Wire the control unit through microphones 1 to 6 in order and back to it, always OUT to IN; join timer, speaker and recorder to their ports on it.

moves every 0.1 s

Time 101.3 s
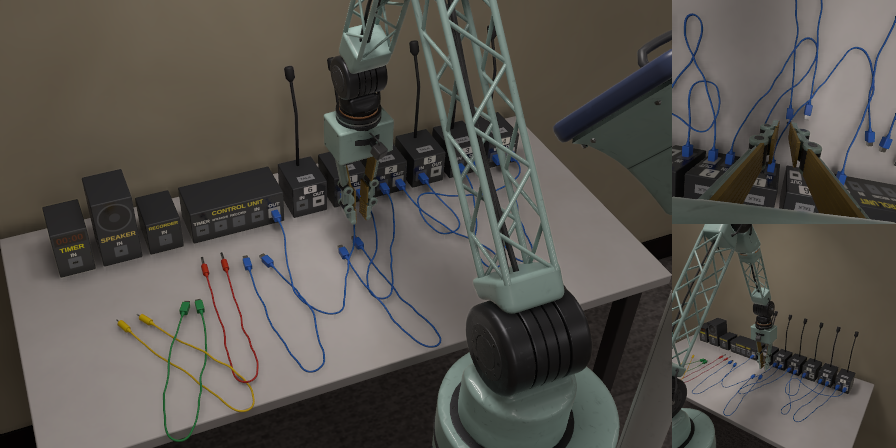C541 R513811619502600501409502458020e535623566

R491500491
hold
hold
hold
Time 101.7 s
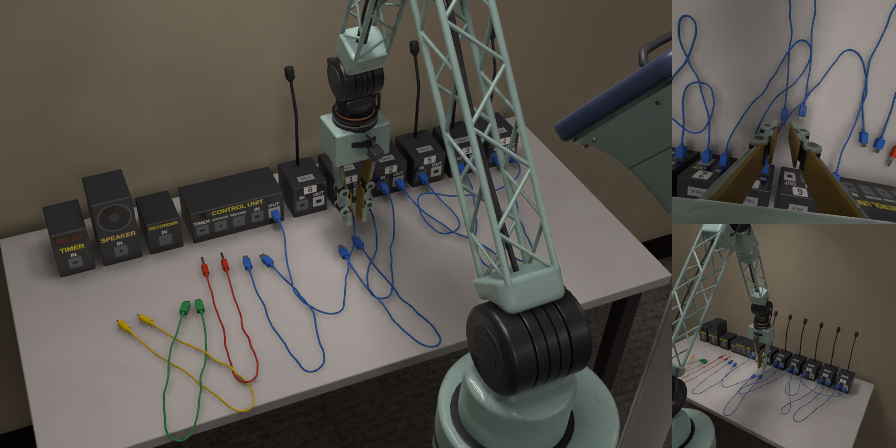C541 R512811617501600500409501458020e534623565

hold
hold
hold
R504501494500499500500
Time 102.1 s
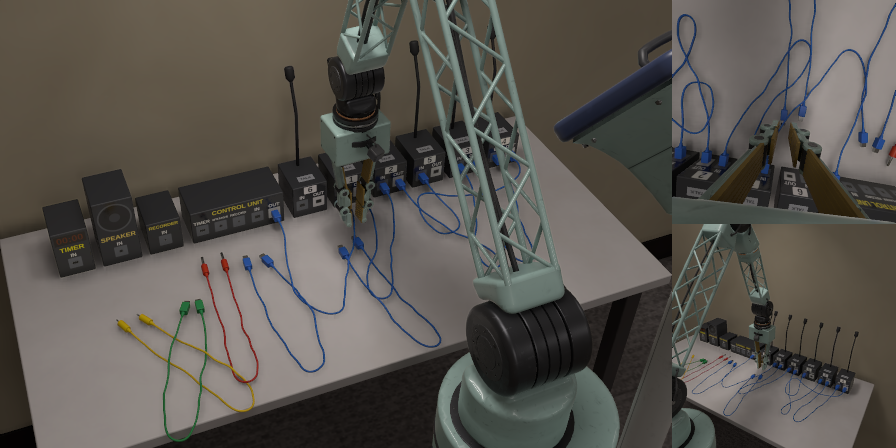C541 R512811617500600500409500458020e534623566

R508501486
R513501476500498501500
R516504470500498500500
R515517475500498500500
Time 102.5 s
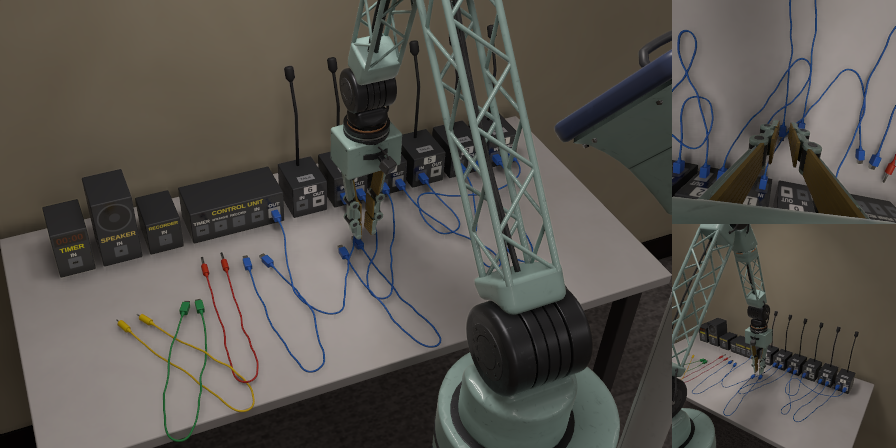C541 R517813607500600501411500455020e536620563

R509530485499498500500
R504533495
R499524501
R496512507
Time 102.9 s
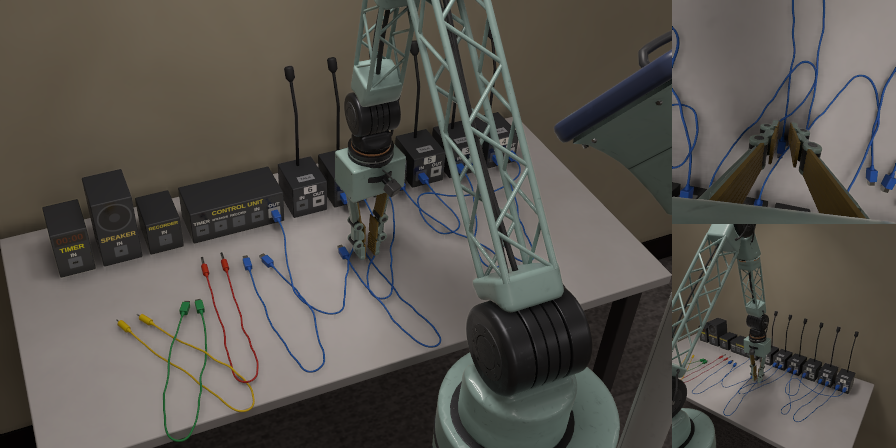C541 R518824605500600500411500454020e533627571

R494505512
R494500513
R494500512
R496500507
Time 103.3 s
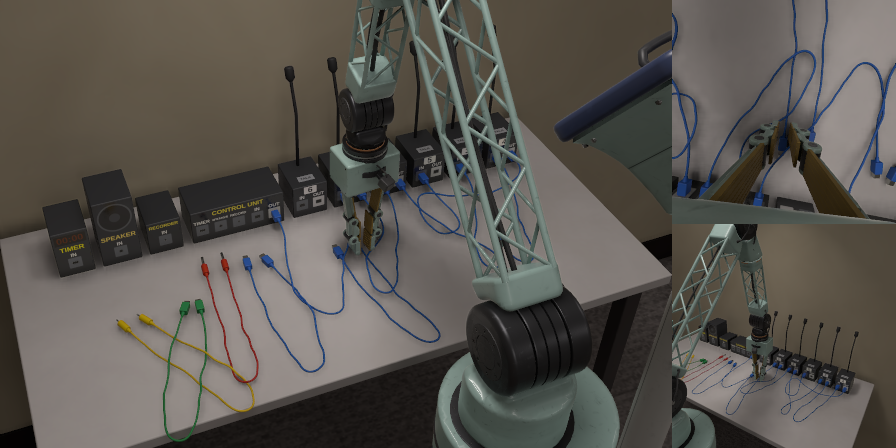C541 R516825610500600499411500454020e532629573

hold
hold
hold
hold
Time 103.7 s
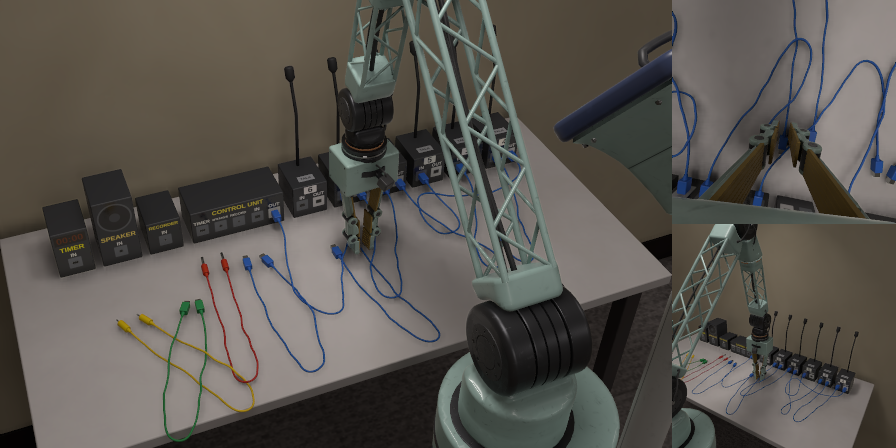C541 R516825611500600500411500454020e532629573

R500500500500500500479
hold
hold
hold
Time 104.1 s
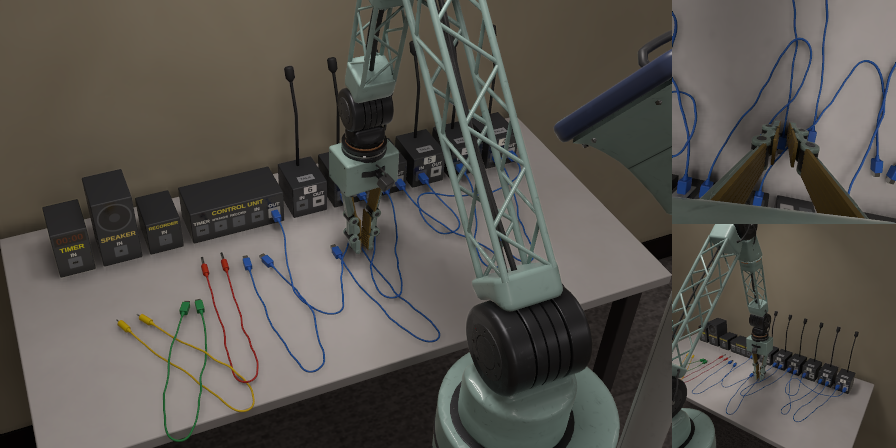C541 R516825611500600500411500454014e532629573

hold
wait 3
R500500500500500500510
R500500500500500500506
hold
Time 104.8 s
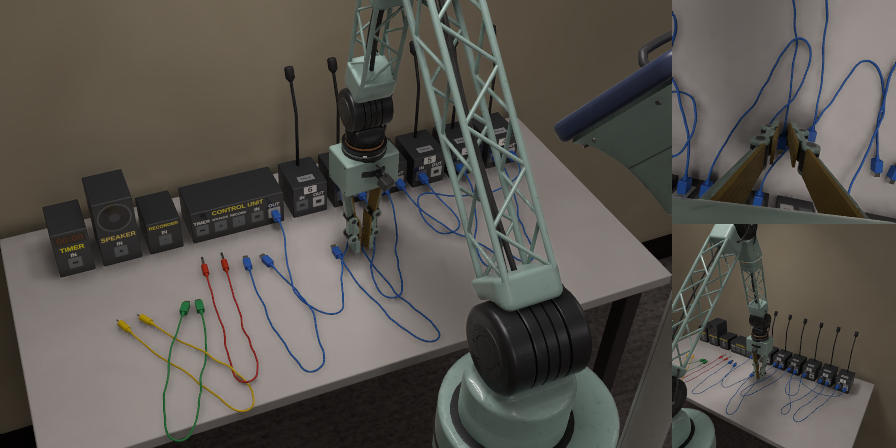C541 R516825611500600500411500454023e532629573

hold
hold
hold
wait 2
R498500503
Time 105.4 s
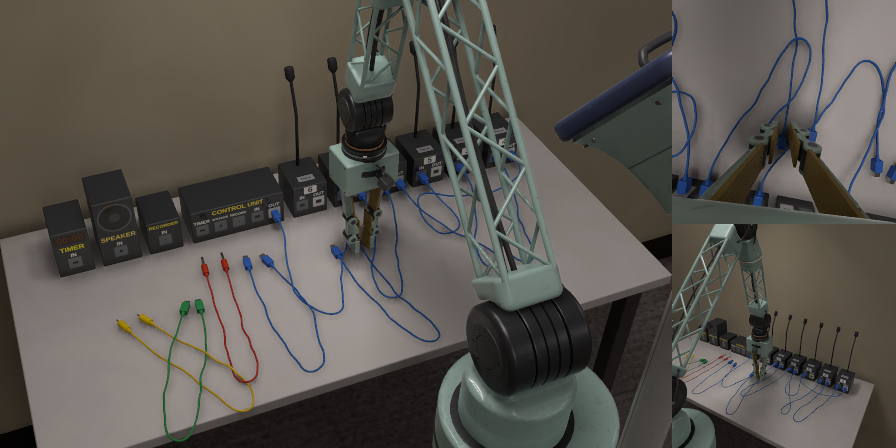C541 R516825611500600500411500454020e532629573

R497501506
R496501508
R496500508
R497500506
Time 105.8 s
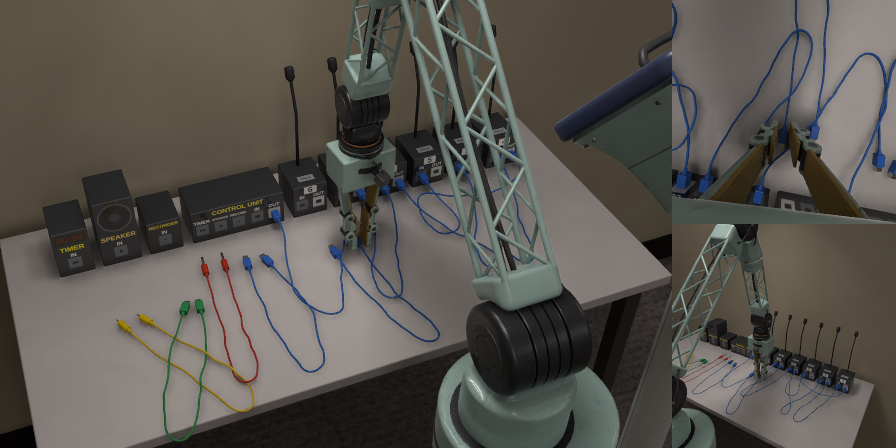C541 R514825614500600499411500454020e531630574

R499500502
hold
hold
hold
R500500500500500500479
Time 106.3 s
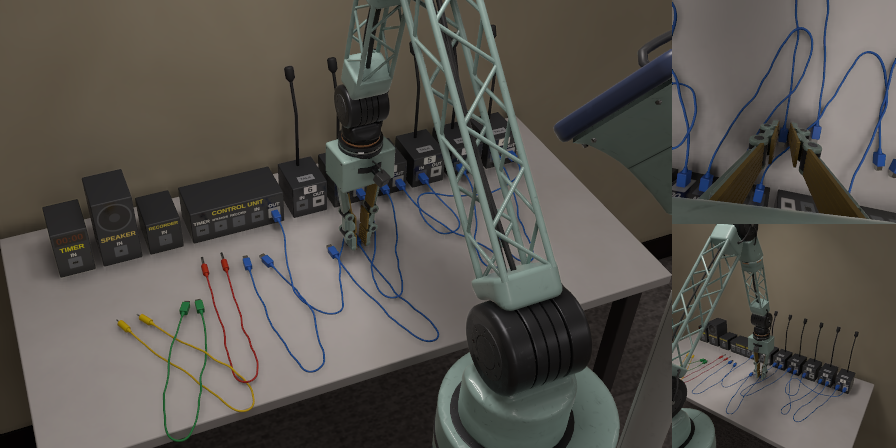C541 R514825614500600500411500454020e531630575

hold
hold
hold
hold
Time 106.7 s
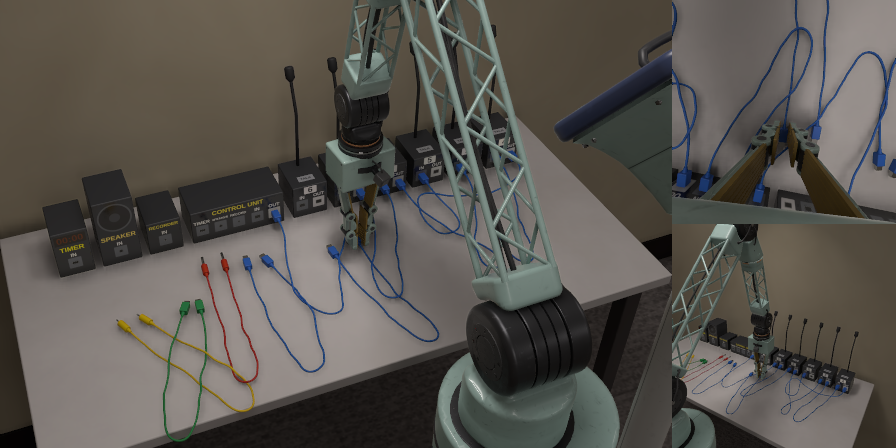C541 R514825614500600500411500454014e531630575

hold
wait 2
R503495495
R505488492
R506475495
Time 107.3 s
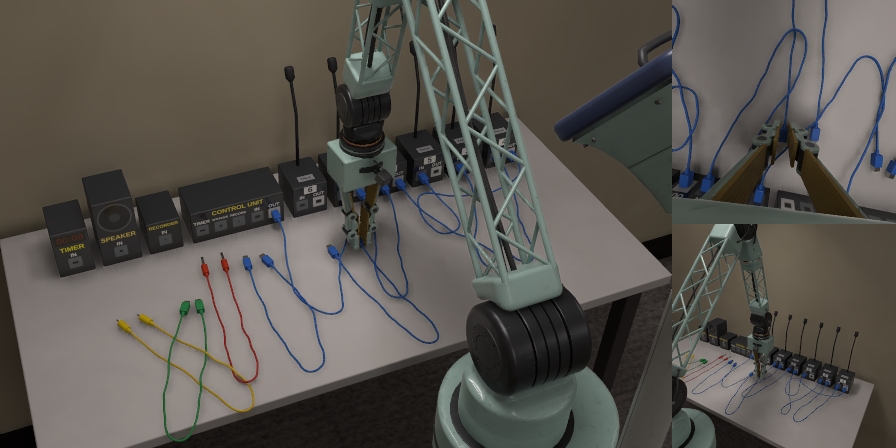C541 R515823612500600500411500454014e532628572

R508467504
R520472518499501499500
R532485531499502499500
R539497538499503500500
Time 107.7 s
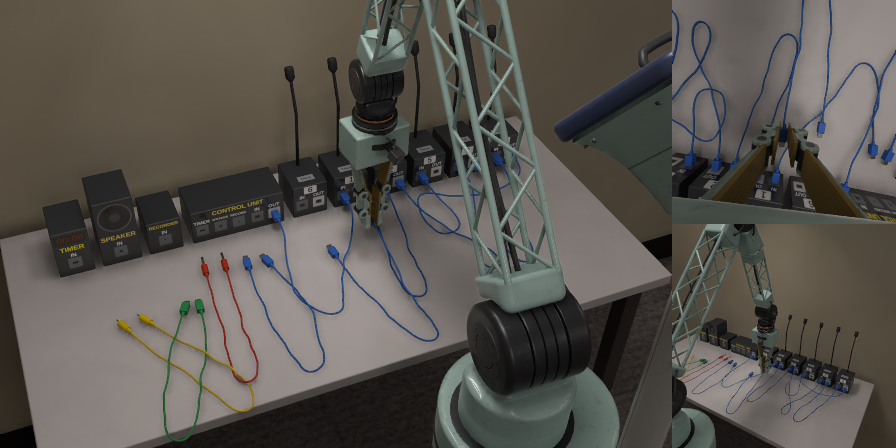C541 R523812618500600500411500455014e541622568

R541500538
R542501538501502499500
R542501538502502498500
R542501538501502498500
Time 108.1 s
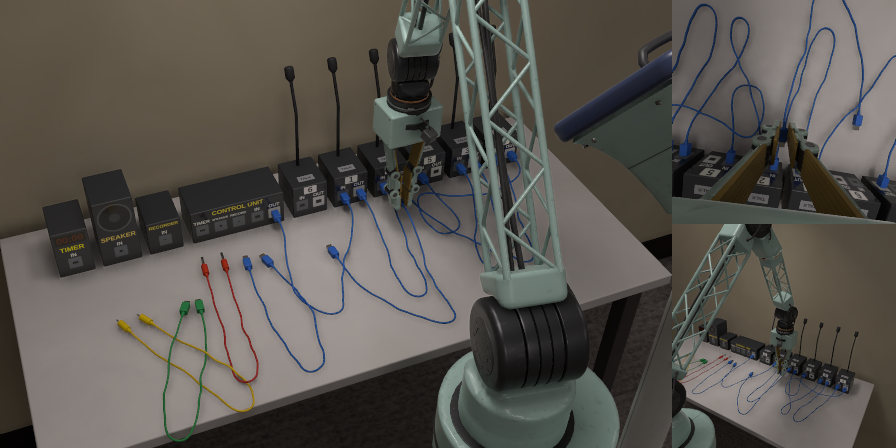C541 R540812634498600498409498458014e553626576

R542500539502502498500
R542500539502503498500
R540502538
R535507536501502498500
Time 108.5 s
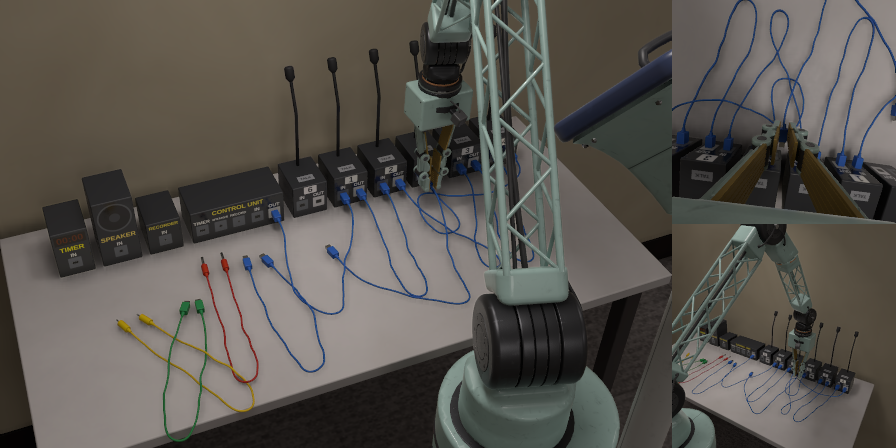C541 R557812649499600499408498461014e564631583

R528511532501502499500
R517515523
R506516514
R500511506
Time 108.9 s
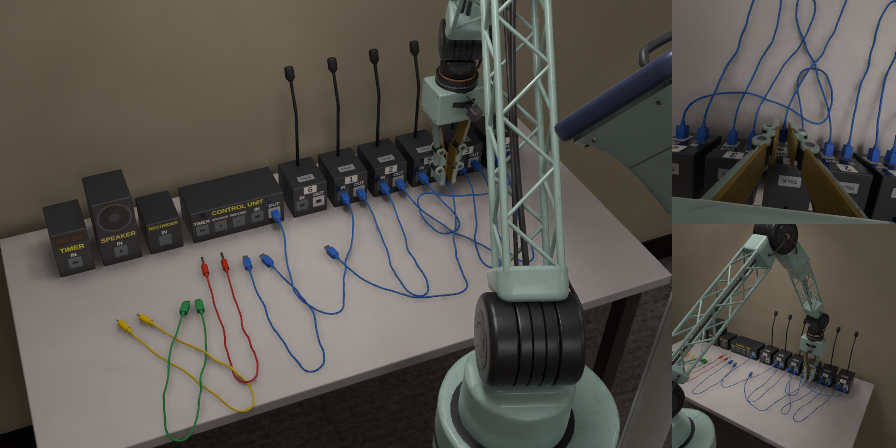C541 R565817659499600498407498462014e568638591

hold
hold
hold
hold
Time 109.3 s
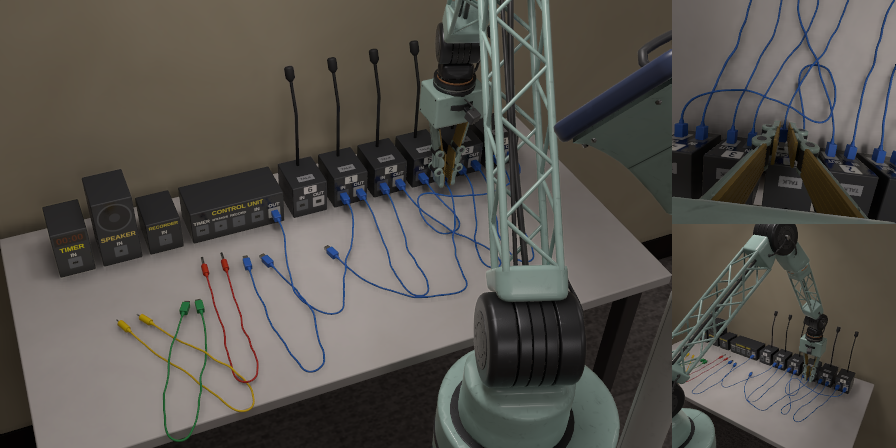C541 R564818660500600499407500462014e568638591

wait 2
R500501501
R499501503
R498500504
R498500504
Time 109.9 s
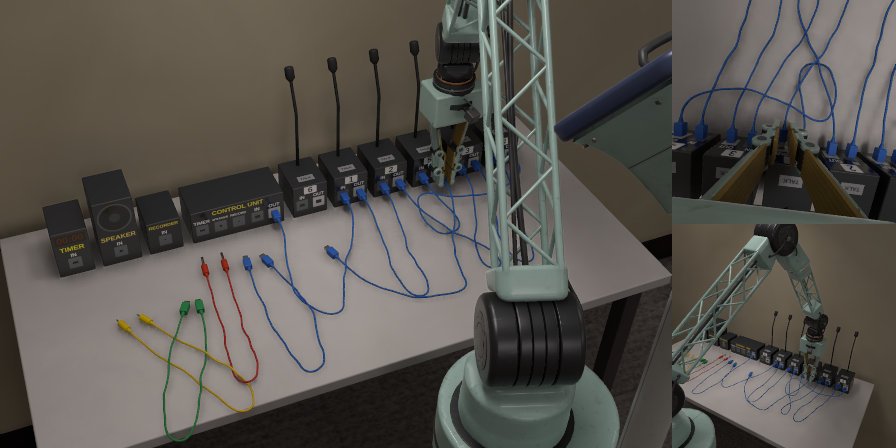C541 R564819660500600499407499462014e568639591

R498500505
R498500505
R498501505
R498501504
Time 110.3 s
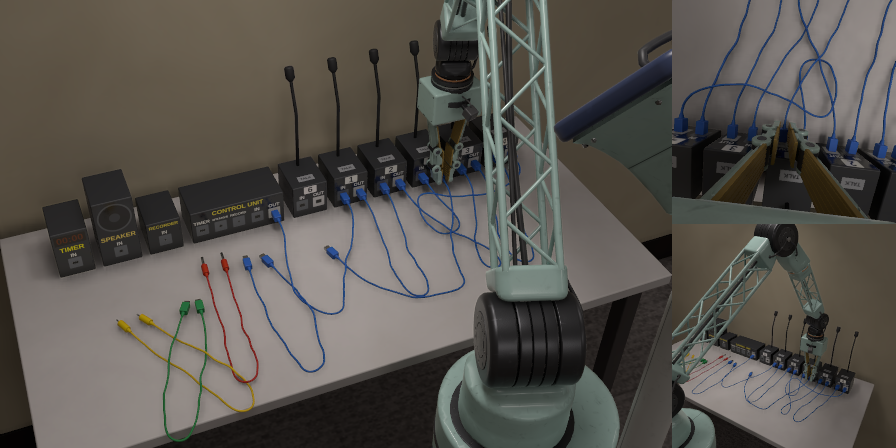C541 R563818662500600499407500462014e567639592

R498501505501500500500
R497501505
R497501505501500500500
R498501505502500500500
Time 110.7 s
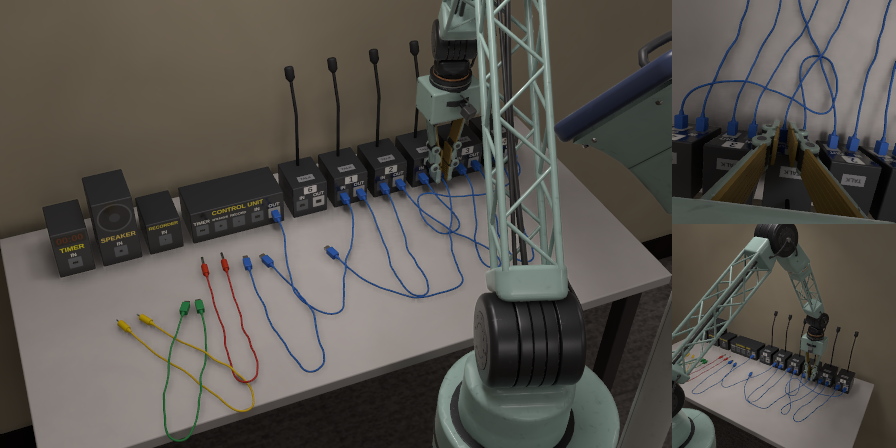C541 R563818664500600500407500462014e567640593

R498501506
hold
hold
R499501503
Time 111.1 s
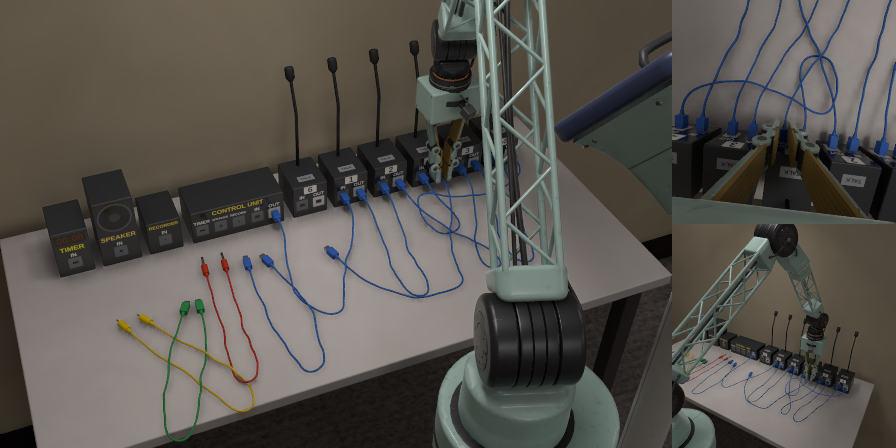C541 R563818664500600500407500462014e567640593

R500501500501500500500
hold
R500500500
hold
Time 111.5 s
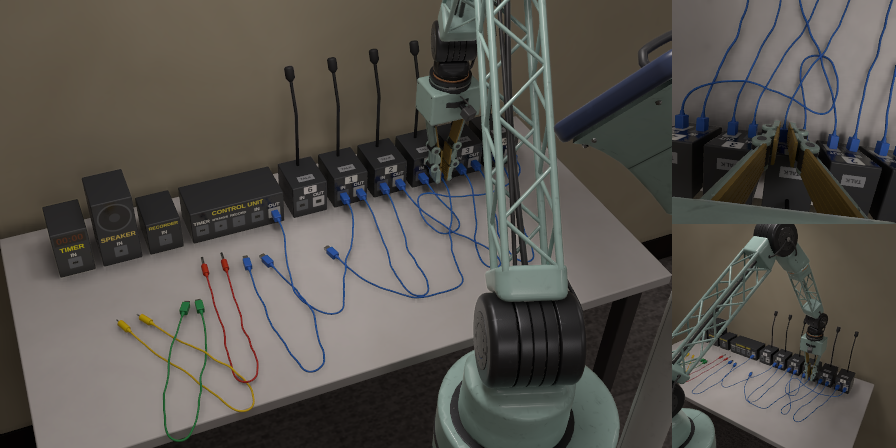C541 R563818663500600501407501462014e566639592

hold
R500500500500500500516
hold
hold
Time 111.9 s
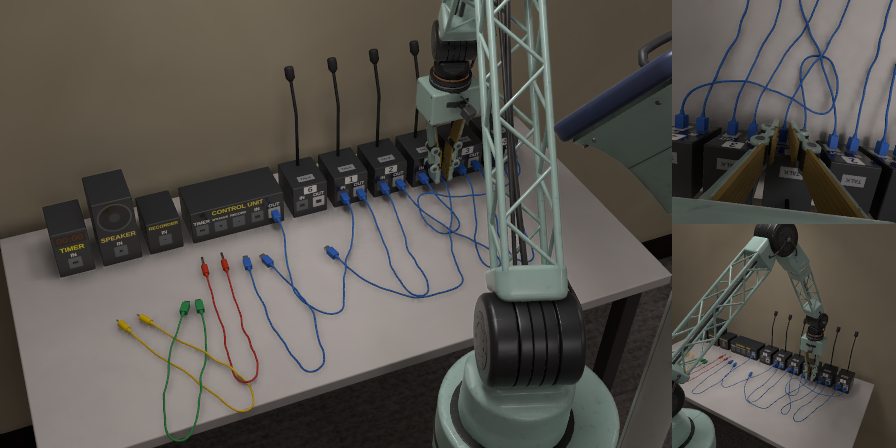C541 R563818664500600501407500462025e567639592

hold
hold
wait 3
R500493497
R498485493500500500490
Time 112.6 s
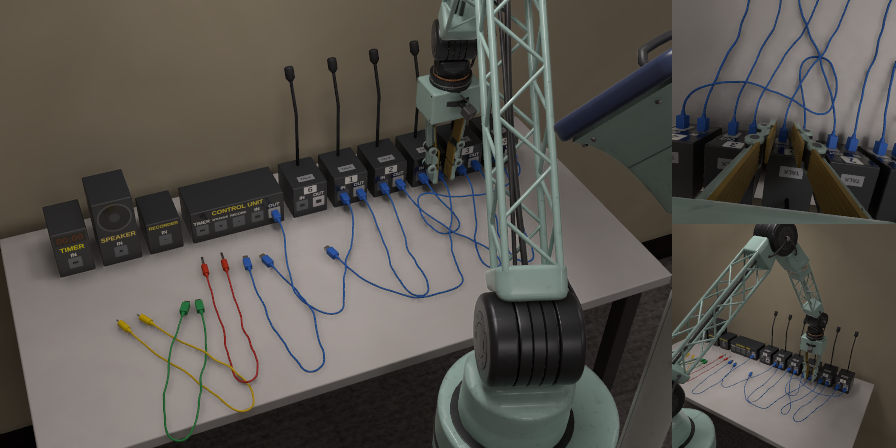C541 R563817663500600501407500462030e567639592

R488479484500499500500
R476481476
R464488469499498500500
R458496465499498500500
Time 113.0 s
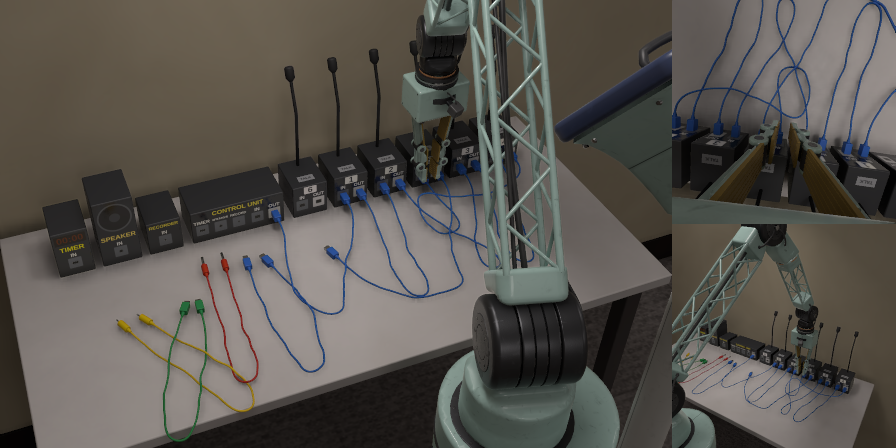C541 R552810652500600501408501460020e561631583

R455501463499498500500
R455501464499497500500
R455501465
R455502465498498501500
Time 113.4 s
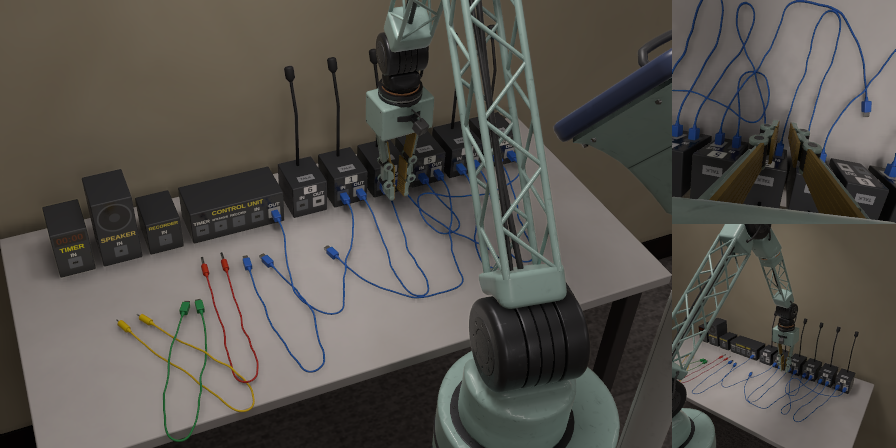C541 R533811638501600501409502458020e549627576

R455500464498498502500
R455501464499498502500
R455501464499498501500
R455501464498497501500
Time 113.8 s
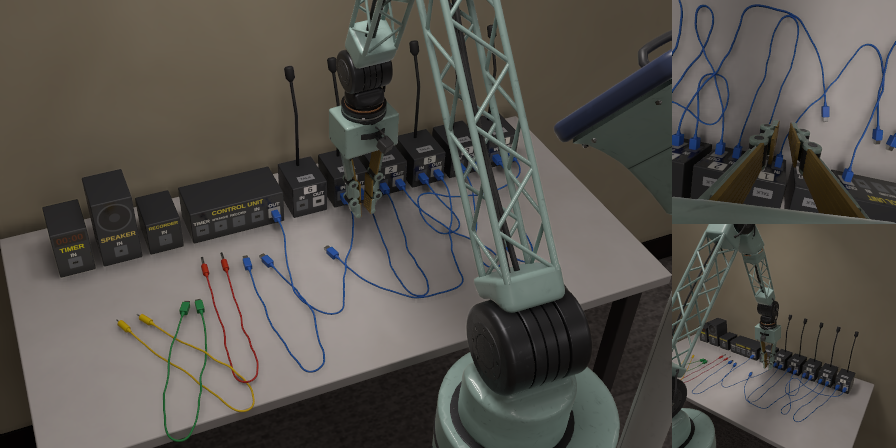C541 R514811623502600502411502455020e537624569

R458501467
R462501470498498502500
R471501477
R480501485499499502500
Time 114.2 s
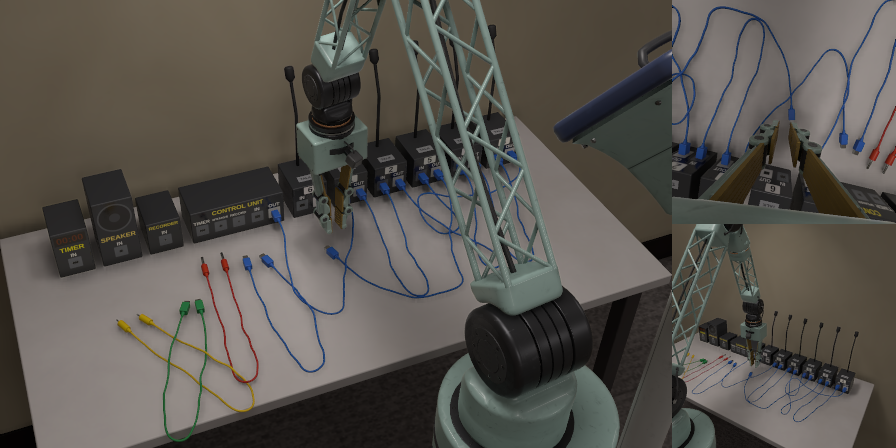C541 R500811611501600501412502453020e526623562

R490501493
hold
hold
hold
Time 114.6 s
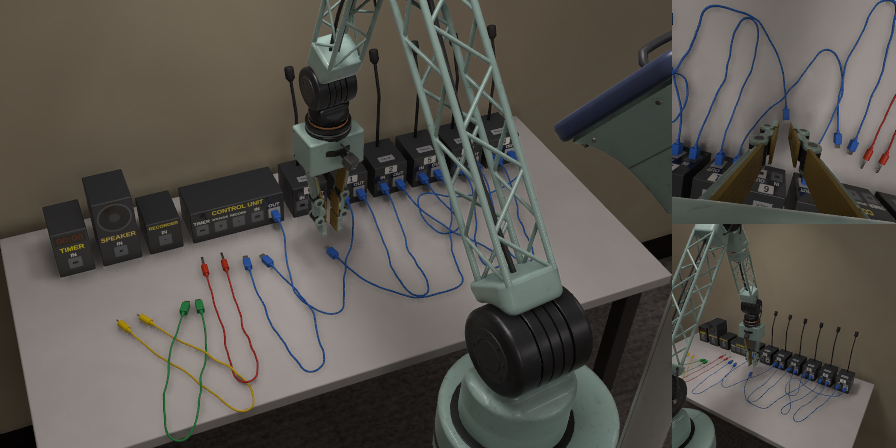C541 R498812610500600500412500452020e525623561

hold
hold
hold
R503502493500496500500
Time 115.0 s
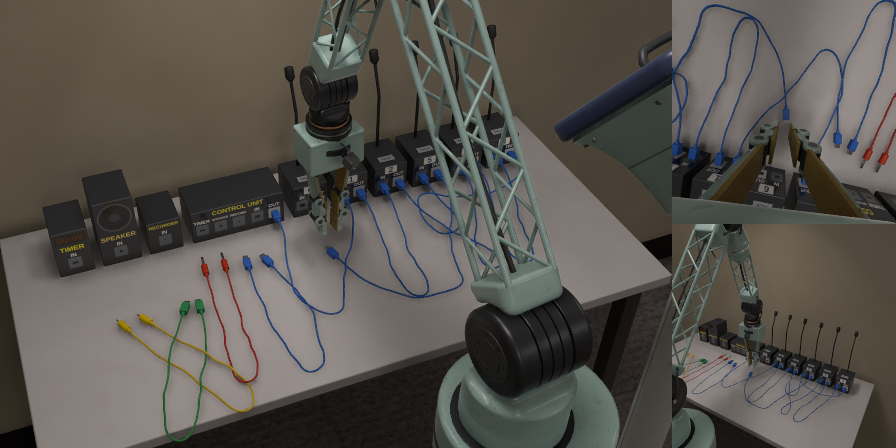C541 R499812610500600500412500452020e525623562

R507507486500492500500
R508519484500489500500
R507530487500488500500
R504531493499491499500
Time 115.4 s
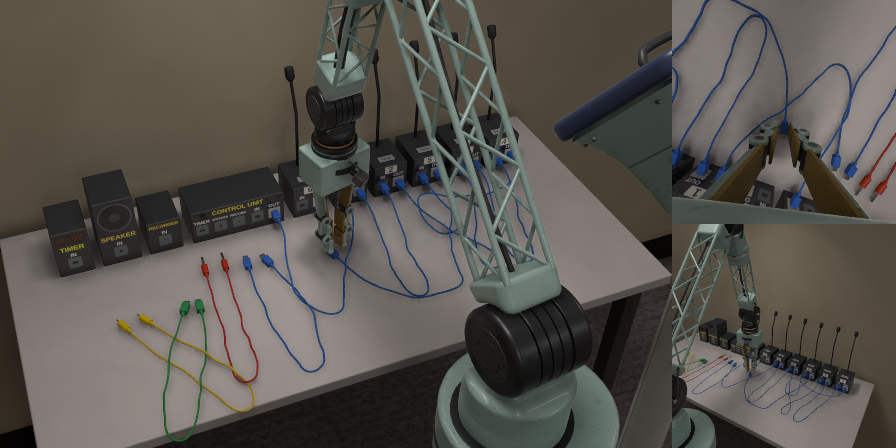C541 R502821604500600500421500439020e524625564

R501523497
R500512500
hold
R500499500
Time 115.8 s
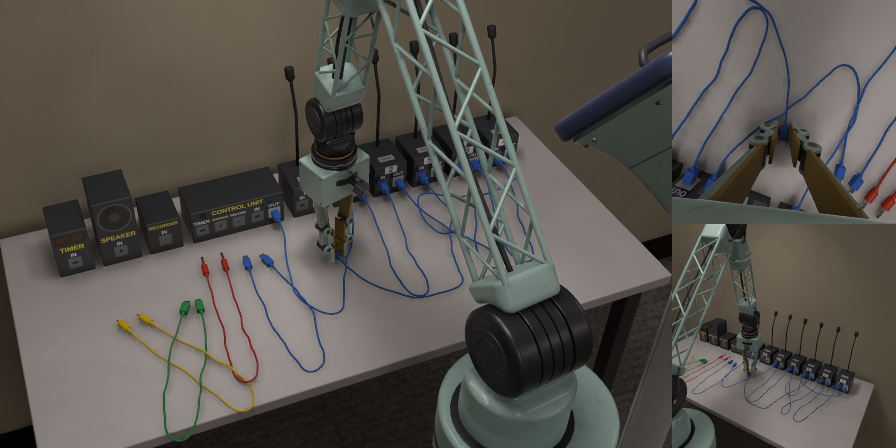C541 R502825604500600500422500438020e521630569

R499500500500500501479
hold
hold
hold
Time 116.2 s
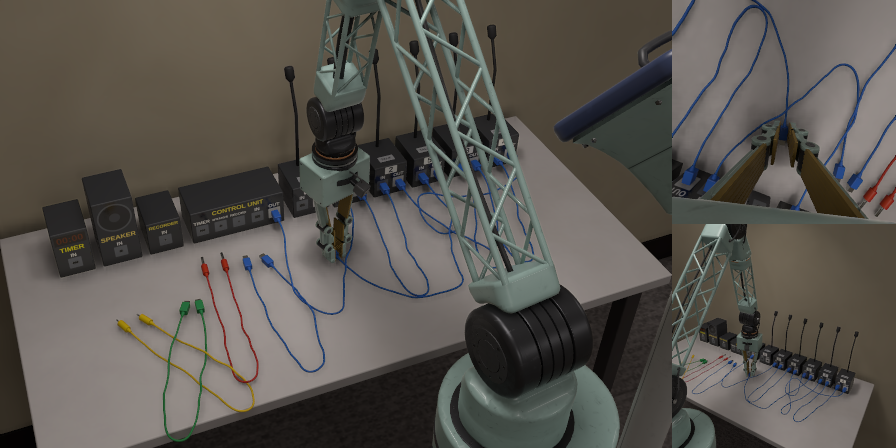C541 R501825604500600500422499438014e521630569

hold
hold
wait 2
R500491500
R499481502500502500500
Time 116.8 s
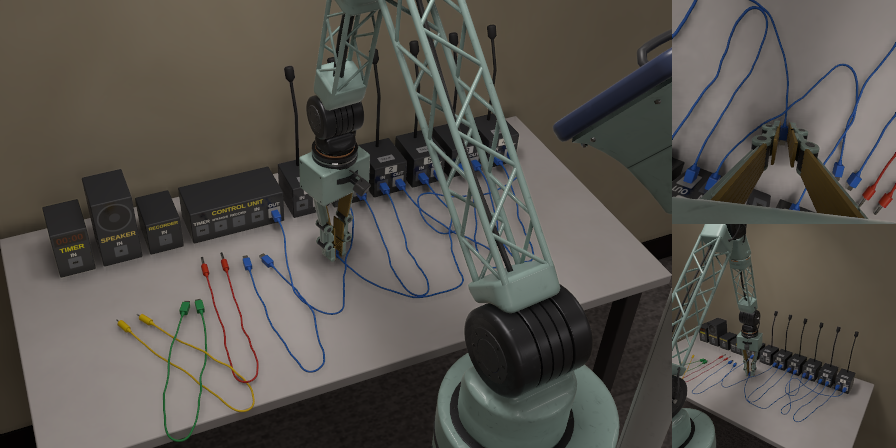C541 R501823604500600500422499438014e522629568

R496470508500506500500
R489468518500510499500
R480477532500512499500
R473492543500513499500
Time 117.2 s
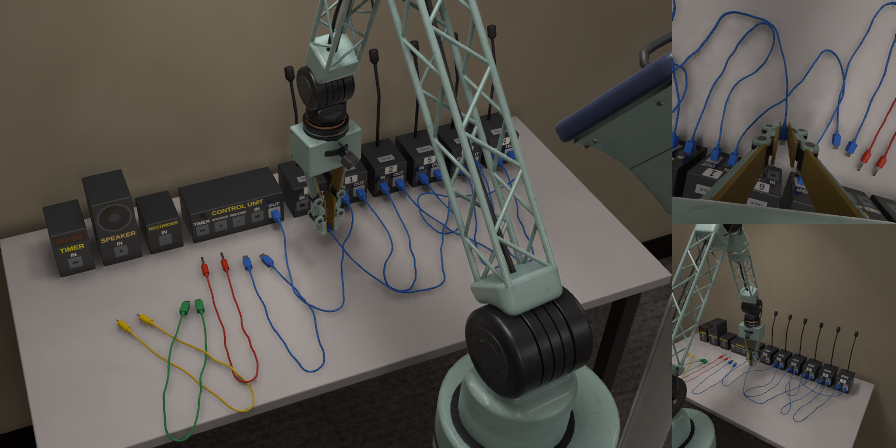C541 R496812613500600500414500450014e524624562

R472505547500513500500
R476511542500511501500
R484516530502507502500
R491517517
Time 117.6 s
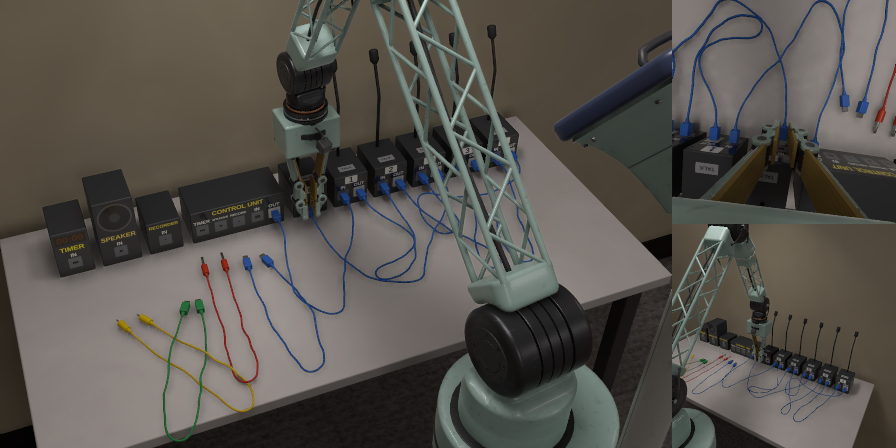C541 R487817628501600498408500462014e519633572

R497511506
hold
R500501499
hold
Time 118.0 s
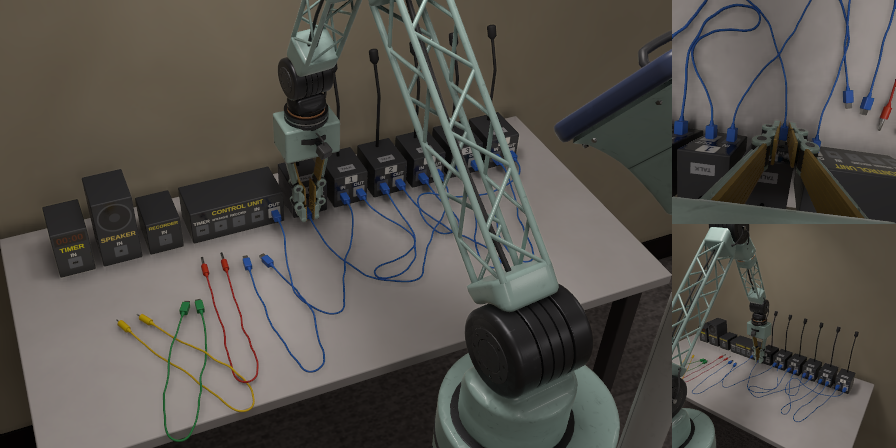C541 R487819629500600500408500462014e518635573

hold
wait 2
R500500501
R500500502
R499500503
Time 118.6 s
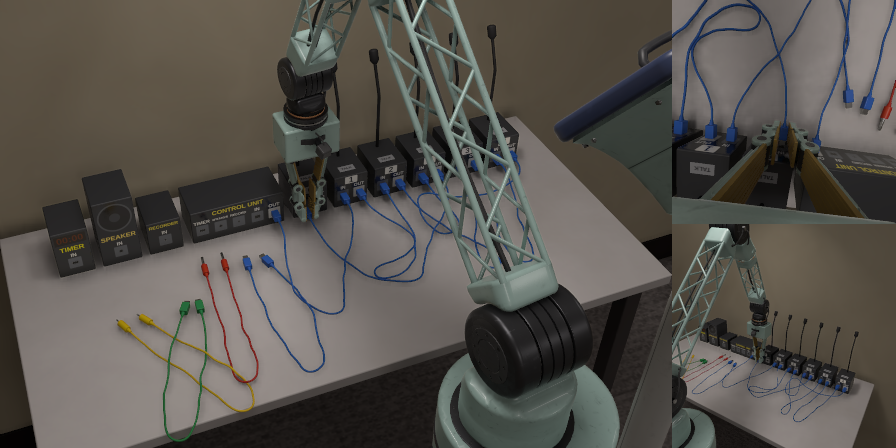C541 R487819629500600500408500462014e518635573

R499500504500501500500
R498500505
R498500505
R498500505
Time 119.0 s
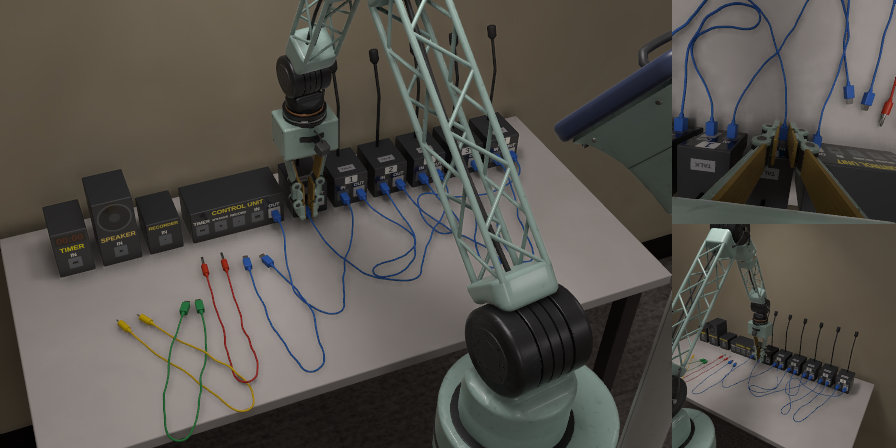C541 R486819631500600500407500462014e518636574

R498500505
R498500505
R498500505
R498500506501500500500
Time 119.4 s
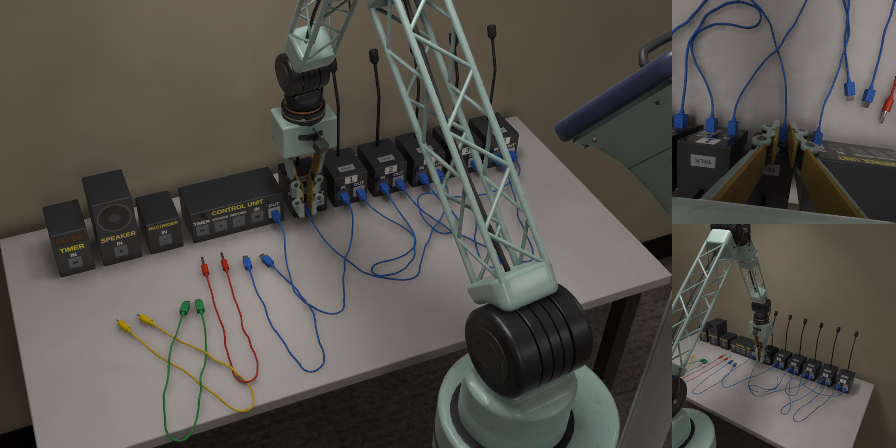C541 R485819633500600499407500462014e518636575

R498500506502500500500
R498500506
R497500506
hold
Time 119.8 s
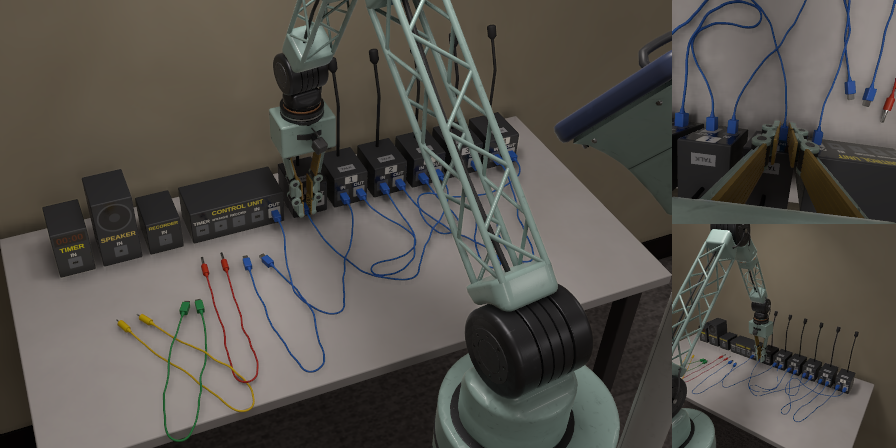C541 R485819633501600500407500462014e517637575

hold
R499500503
R500500500500500500500
hold
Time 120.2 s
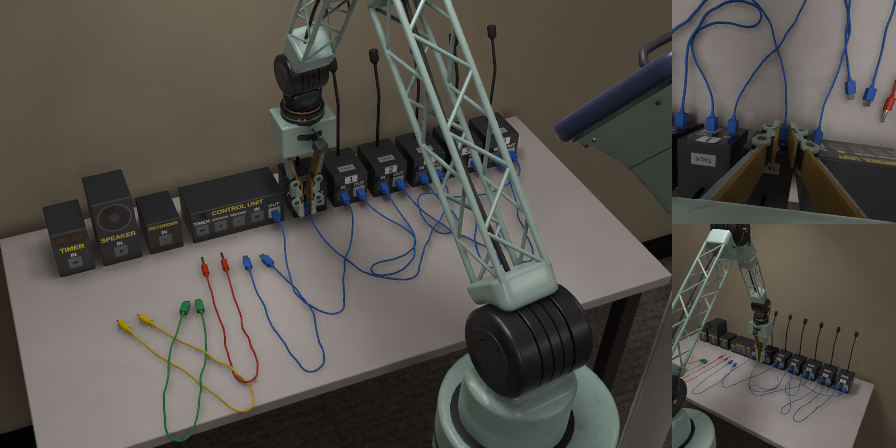C541 R485819633500600500407500463014e517636575

hold
hold
R501500499500500500516
hold
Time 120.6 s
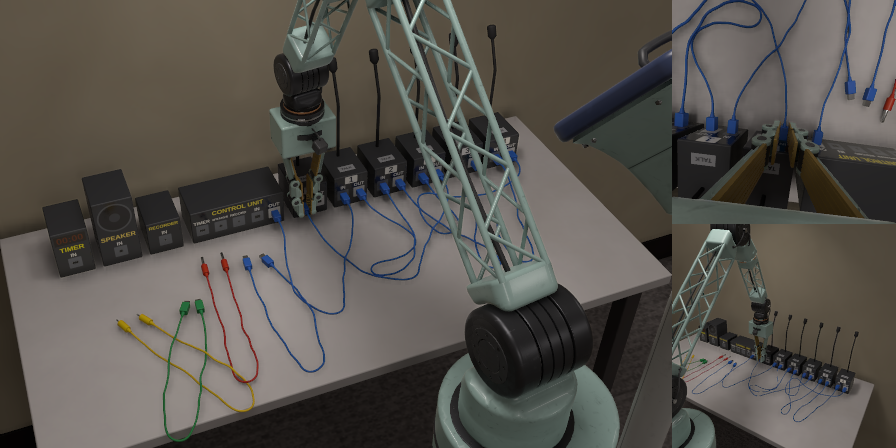C541 R485819633500600500407500462014e517636575

hold
R500500500
hold
hold
